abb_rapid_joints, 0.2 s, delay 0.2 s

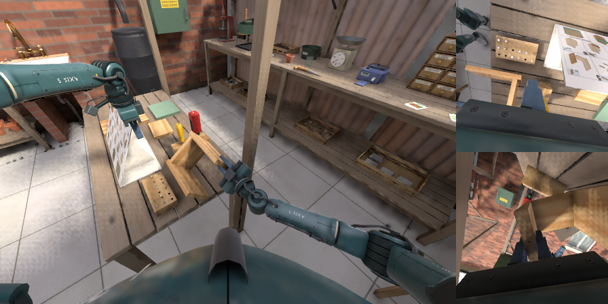R joints 32 25 -70 92 -63 -27 -113, 535 28 174, 82 57 -3, -47 65 -60, 18. L joints 106 39 -120 66 -69 77 -35, 576 317 269, 0 -2 -100, 83 56 -1, 0. Torso joints 480. Base. Head 0 44. Camera 112 0 632, 72 0 -70, 0 -100 0
T_ROB_R: MoveAbsJ [31.7,24.7,-69.8,91.9,-62.9,-26.7,-113.4], vmax, fine, tool0;
T_ROB_R: g_MoveTo 17.6;
T_ROB_L: MoveAbsJ [105.7,39.0,-119.7,65.7,-69.4,77.4,-34.9], vmax, fine, tool0;
T_ROB_L: g_MoveTo 0.0;
Set_torso [480.4];
Set_base [0.0,0.0,0.0];
Set_head [0.0,44.0];

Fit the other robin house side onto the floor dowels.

T_ROB_R: MoveAbsJ [28.2,19.4,-65.1,76.0,-94.3,-21.3,-57.9], vmax, fine, tool0;
T_ROB_R: g_MoveTo 0.0;
T_ROB_L: MoveAbsJ [106.9,41.8,-120.0,65.8,-70.4,78.6,-35.8], vmax, fine, tool0;
T_ROB_L: g_MoveTo 0.2;
Set_base [0.1,-0.1,0.0];
